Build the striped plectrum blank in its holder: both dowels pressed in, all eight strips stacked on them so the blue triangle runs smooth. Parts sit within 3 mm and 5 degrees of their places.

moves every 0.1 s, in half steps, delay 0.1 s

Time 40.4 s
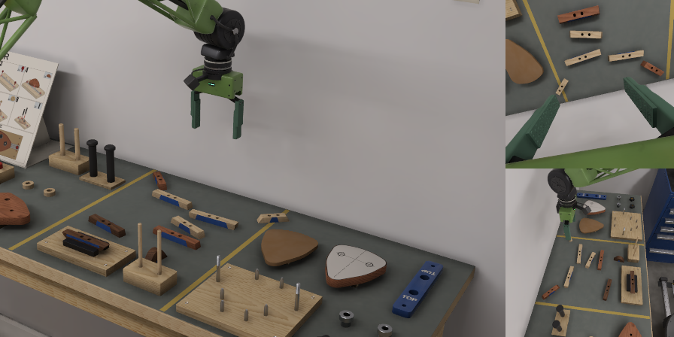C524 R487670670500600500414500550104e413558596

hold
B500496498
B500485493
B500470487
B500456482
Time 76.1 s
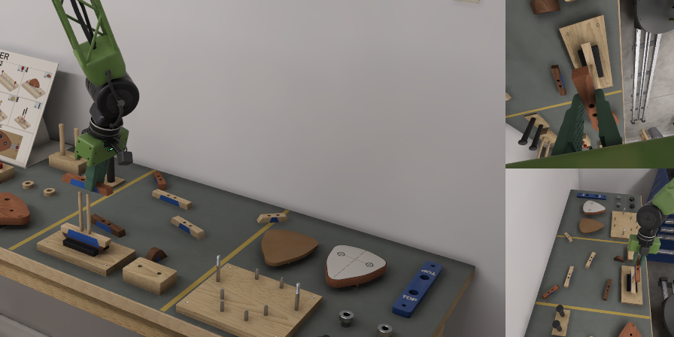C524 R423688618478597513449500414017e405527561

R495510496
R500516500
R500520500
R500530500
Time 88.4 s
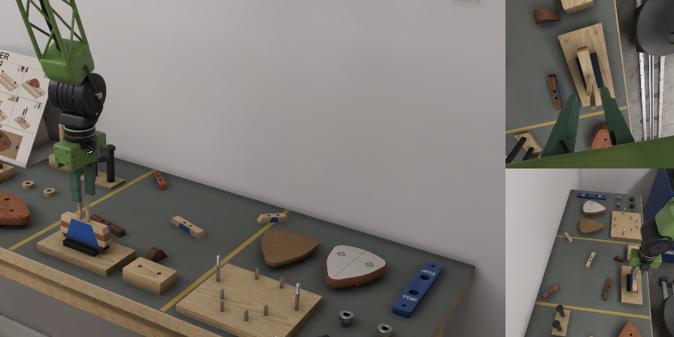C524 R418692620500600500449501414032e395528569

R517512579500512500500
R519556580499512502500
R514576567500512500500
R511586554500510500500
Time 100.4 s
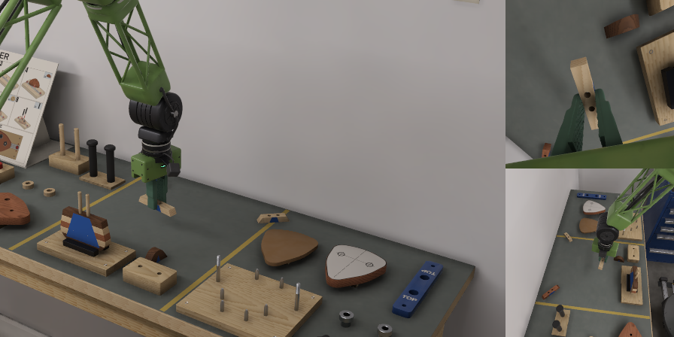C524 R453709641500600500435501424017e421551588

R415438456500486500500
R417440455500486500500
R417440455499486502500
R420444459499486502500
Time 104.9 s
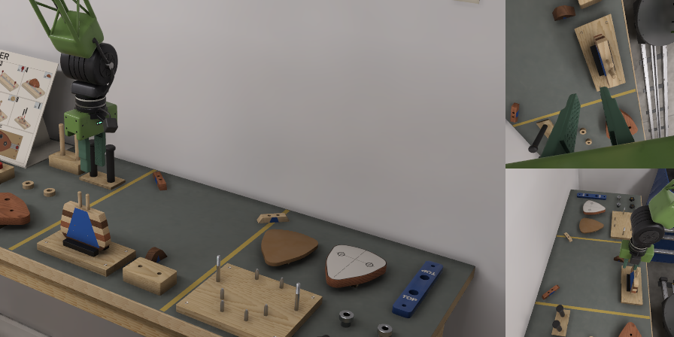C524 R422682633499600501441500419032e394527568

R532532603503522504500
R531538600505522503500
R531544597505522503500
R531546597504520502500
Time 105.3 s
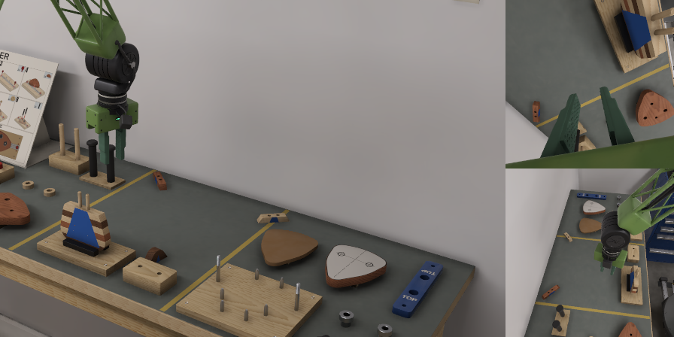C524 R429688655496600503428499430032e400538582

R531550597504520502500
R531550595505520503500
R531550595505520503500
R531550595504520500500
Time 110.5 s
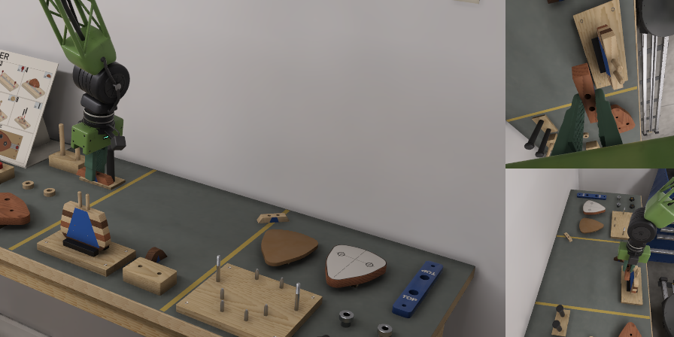C524 R421688630489599508447501415017e399529568

R496500489500498500500
hold
hold
hold
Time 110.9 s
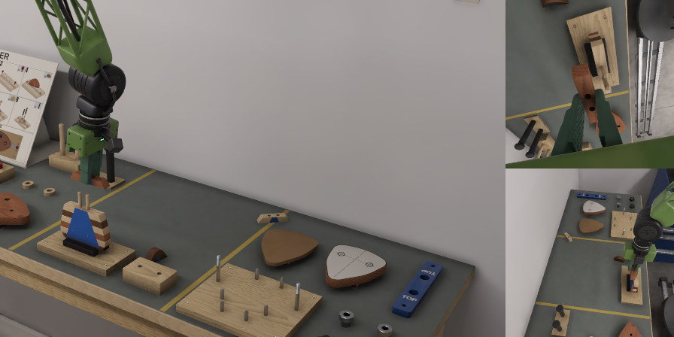C524 R420688626488599507450500414017e399528566

hold
hold
R494502481
R489504463
R489504463
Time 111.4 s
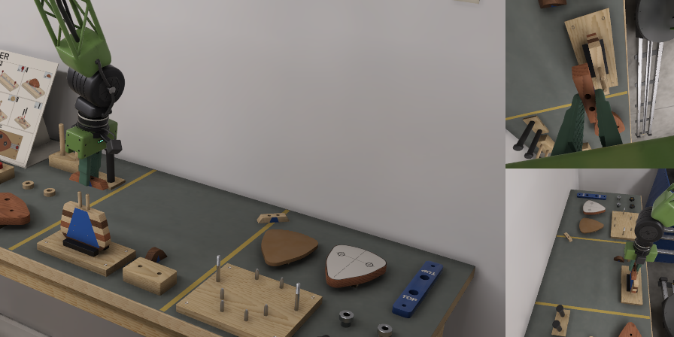C524 R419688624488599507450500414017e399527566

R492504476
R495506488
R497508496
R500516500
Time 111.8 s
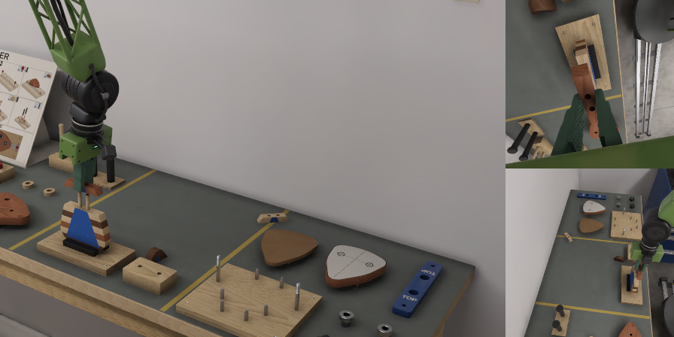C524 R418689619488599507449500414017e398526564

R500522500
R500530500
R500540500
R500542500
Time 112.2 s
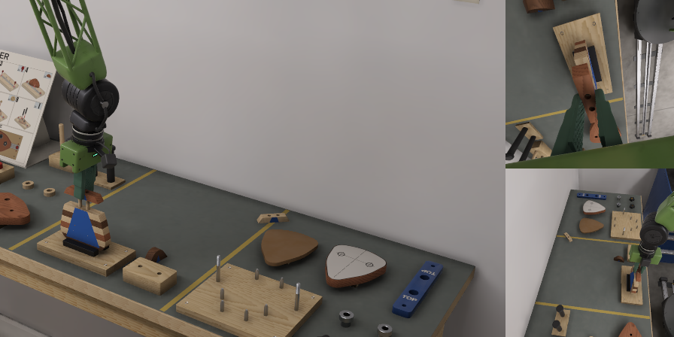C524 R418695619488599507449500414017e400529567

R500534500
R500520500
R500506500
hold
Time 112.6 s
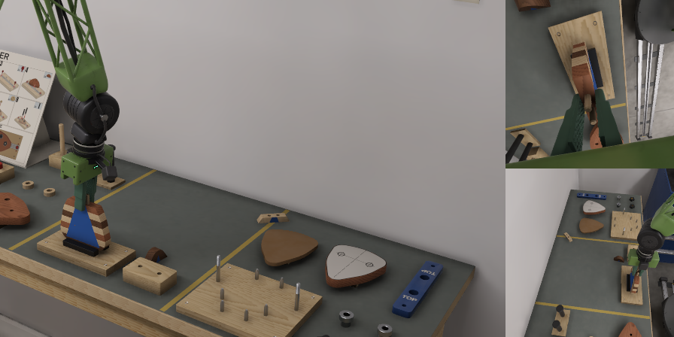C524 R418700619488599507449500414017e403532572

hold
R500504500500500500514
hold
hold
hold
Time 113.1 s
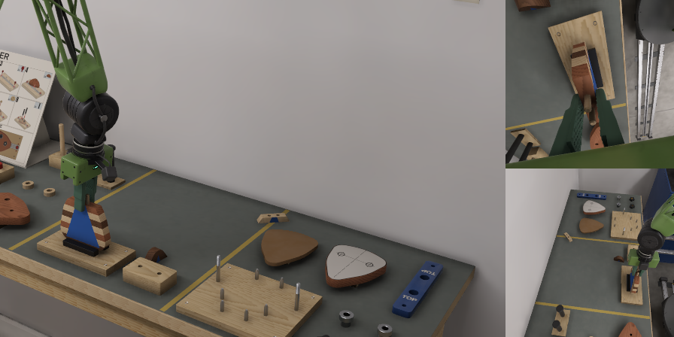C524 R418701619488599507449500414025e403533573

hold
hold
hold
hold
R500472500
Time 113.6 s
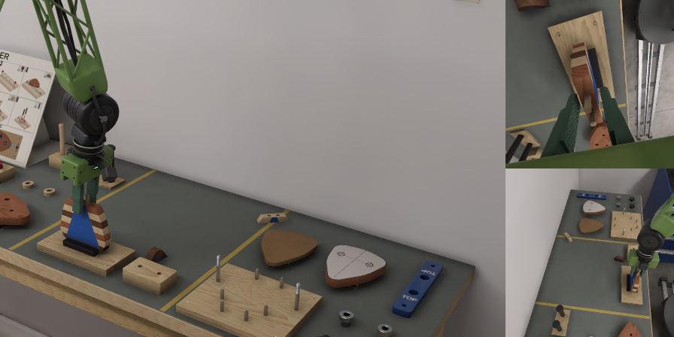C524 R418701619488599507449500414032e403533573

R504444502
R521422508500496500500
R546428520498490499500
R573462533497486496500
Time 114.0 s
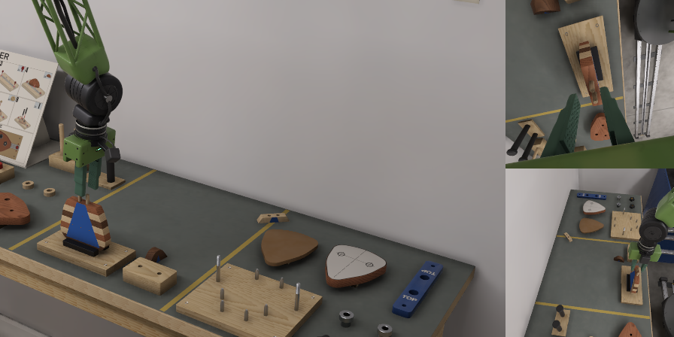C524 R421689621488599507451500413032e400527565

R593502541497482496500
R603530548499480497500
R603536544499480497500
R600536542500480496500
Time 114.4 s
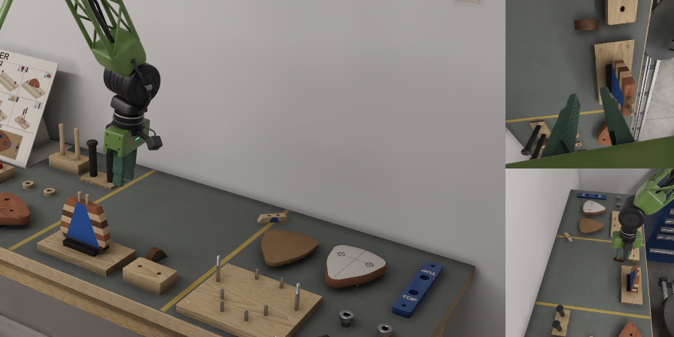C524 R440689629489599504464500407032e408532568

R602538545498480495500
R601536545498480495500
R601536545500480496500
R601538545500480496500
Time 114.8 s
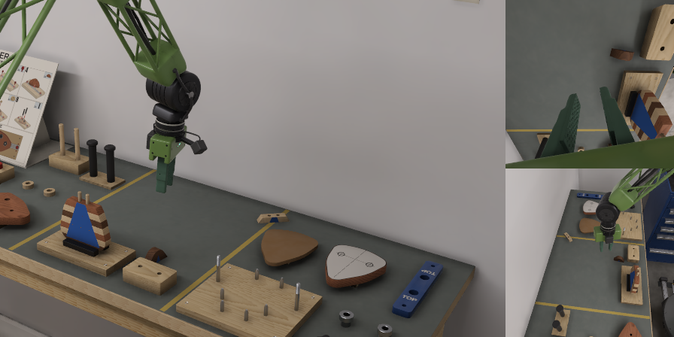C524 R462697639492600501478499402032e422543577

R602538545500480496500
R600536546501480494500
R600536546503480495500
R600536546502480496500
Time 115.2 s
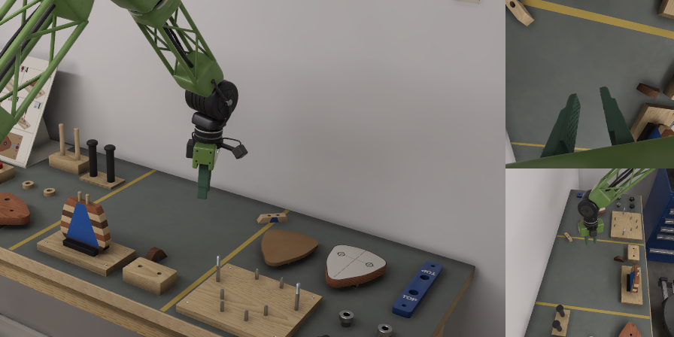C524 R484704648495600500493499400032e435557585

R602536545500480496500
R602536545501478494500
R601536545503478495500
R598538546502480496500
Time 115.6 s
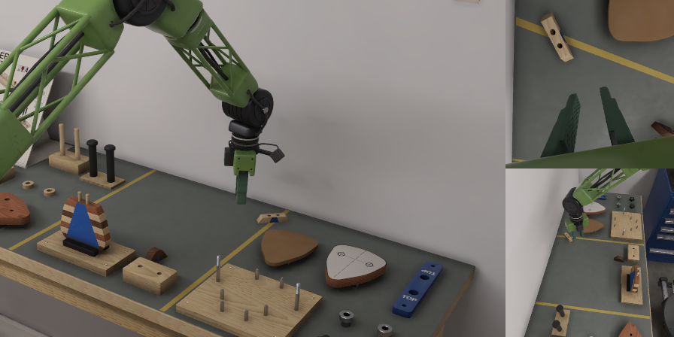C524 R505712658497600499509500400032e448572591

R594542544502482496500
R570542534502486496500
R541536520502492496500
R515520510
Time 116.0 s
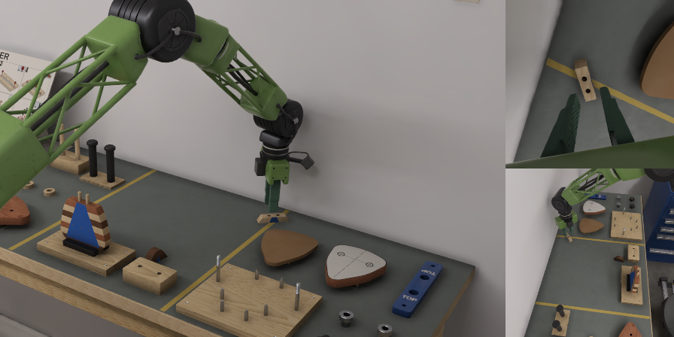C524 R523720666499600500520500402032e459589596

hold
R499500502501500498500
hold
hold
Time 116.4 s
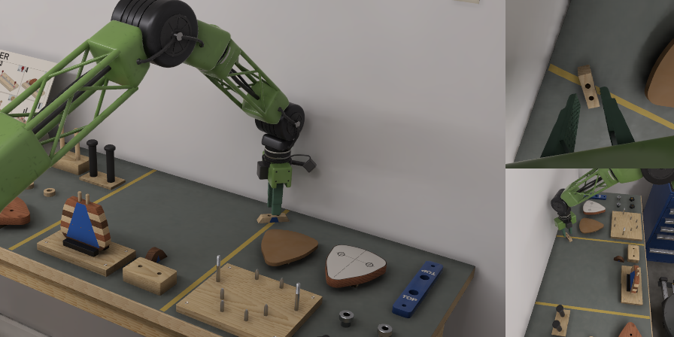C524 R524722667500600500521500402032e460592597

hold
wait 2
R500516500
R500530500
R500536500
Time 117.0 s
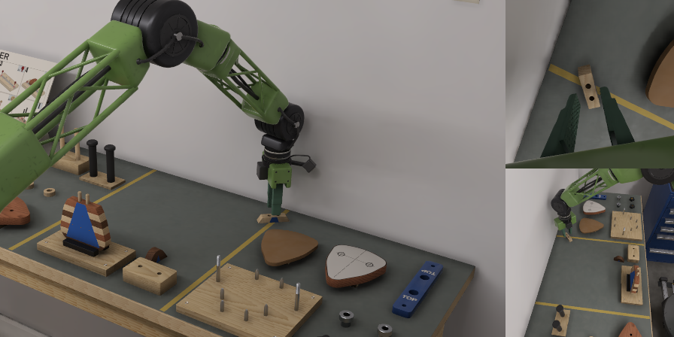C524 R524723667500600500521500402032e460592598

R498528499500502500500
R498516499
R500506500
hold
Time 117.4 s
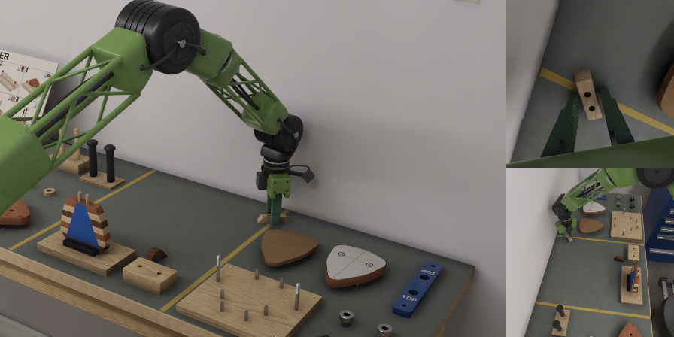C524 R524729667500600500520500402032e461596599

R500500500500500500468
hold
hold
hold
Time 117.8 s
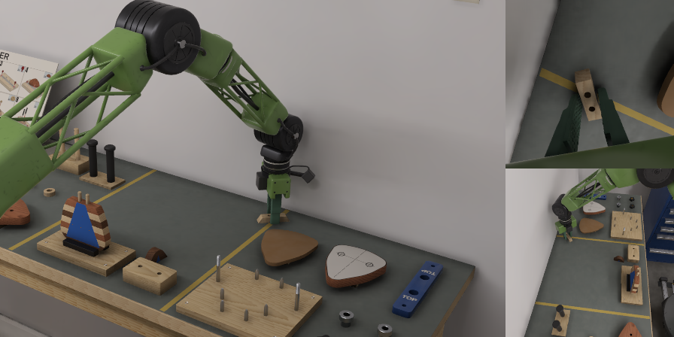C524 R524729667500600500520500402020e461596599

hold
hold
hold
hold
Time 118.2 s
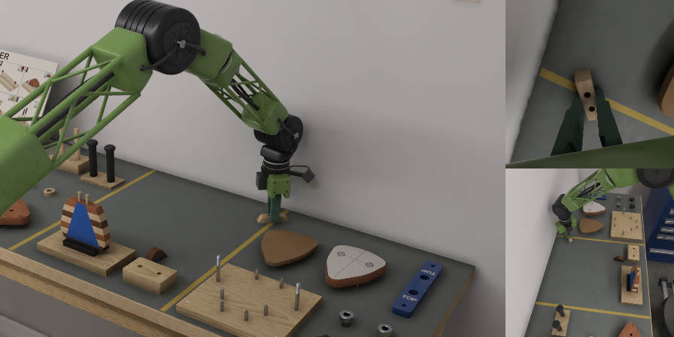C524 R524729667500600500520500402017e461596599

R495476497
R484452492500504500500
R452440479500510500500
R424448469500516500500
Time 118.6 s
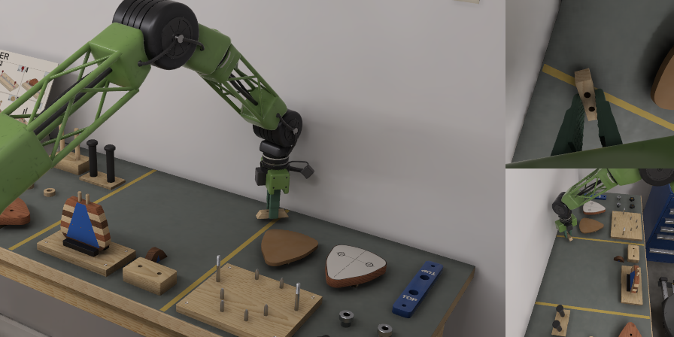C524 R522724666500600500519500402017e459592598

R405450463500518500500
R404452460499520502500
R404454460499520502500
R403454462499520502500
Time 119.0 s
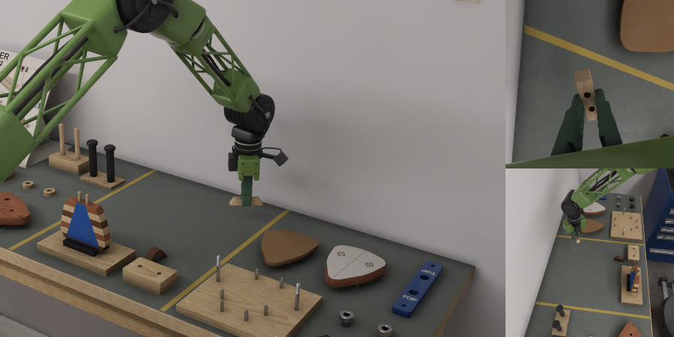C524 R504713659501600501506501400017e448573592

R402452459497520501500
R404454460497520501500
R403454462499520502500
R403454462499522502500
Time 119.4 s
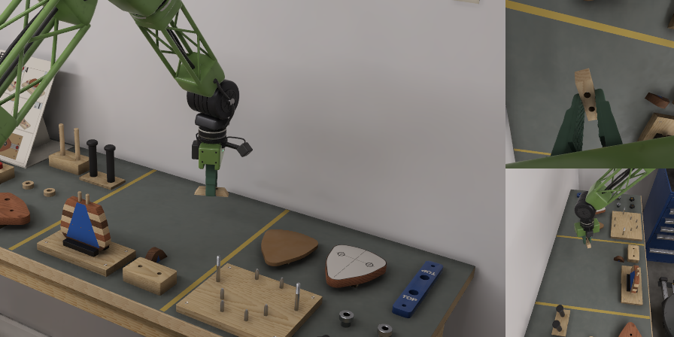C524 R483704650501600500491500400017e434557586

R402456459499520502500
R402458459499520502500
R401460461499520502500
R399464460500522500500
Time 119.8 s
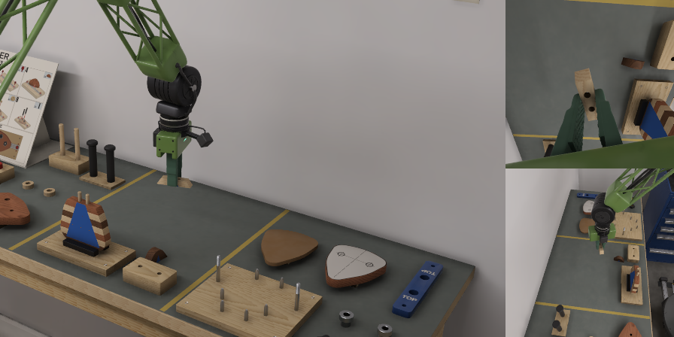C524 R462694641500600500476500403017e420543579

R398472459500522500500
R397476456499522502500
R398488459499520502500
R401496461499520502500
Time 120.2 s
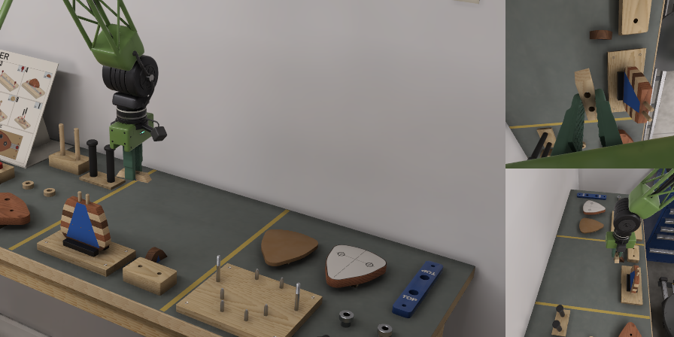C524 R441688632500600500461501408017e405532571

R422502469499516502500
R448506479499512502500
R474508490
hold
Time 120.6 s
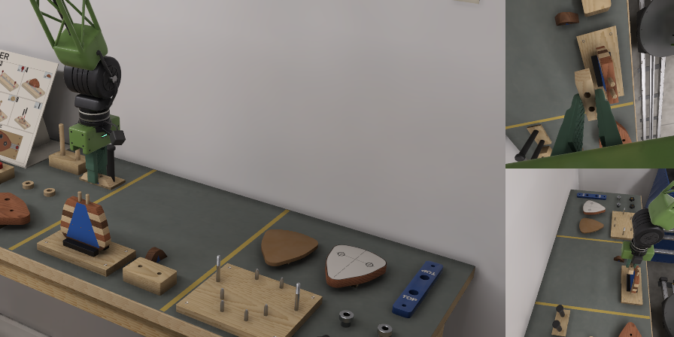C524 R424688625500600500450500413017e396528568

R500500500
hold
R500500500
hold
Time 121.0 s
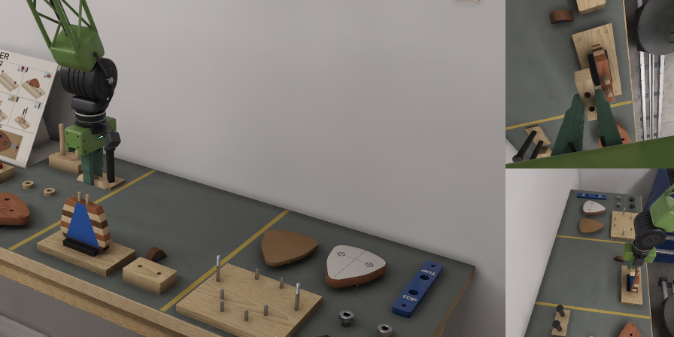C524 R422688625500600500449500414017e396528568

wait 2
R488502483
R477504469
R477502469
R485504480
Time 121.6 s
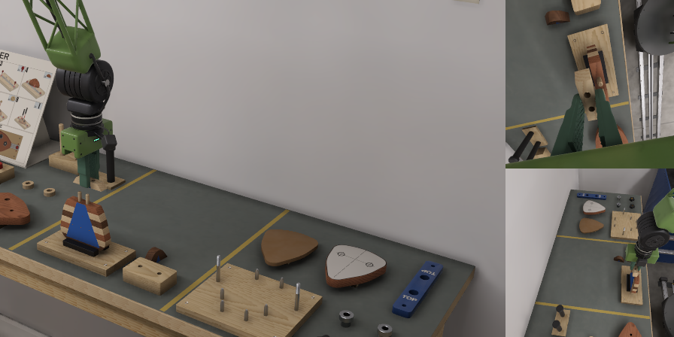C524 R420689622500600500449500414017e395527567

R492506489
R497510496
R499516502
R499520502
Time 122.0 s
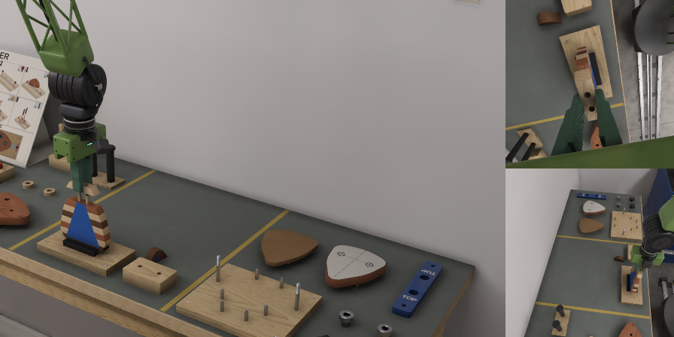C524 R418690619500600500449500414017e394527566

R500522500
R500524500
R500524500
R500518500
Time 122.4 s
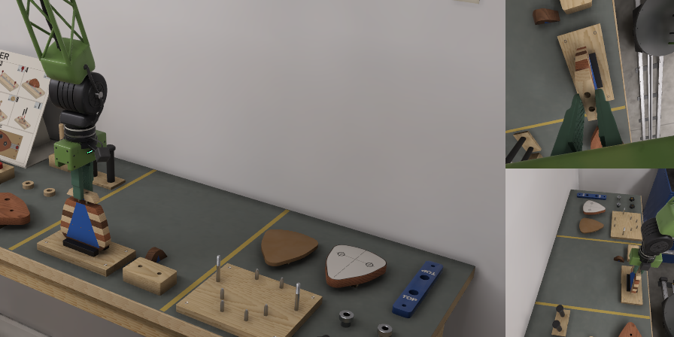C524 R418695619500600500449500414017e396529570

R500510500
R500504500
hold
R500504500500500500500
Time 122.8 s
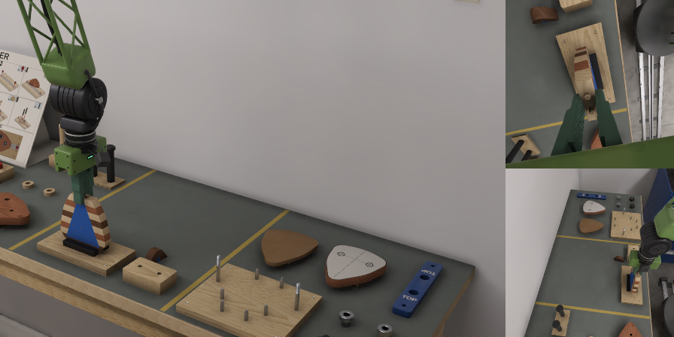C524 R418697619500600500449500414017e397530572

hold
hold
R500504500500500500514
hold
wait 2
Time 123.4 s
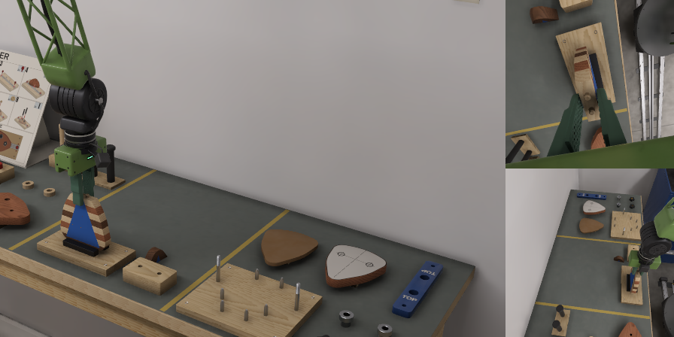C524 R418697619500600500449500414028e397531572

hold
hold
R500474500
R501450498500502500500
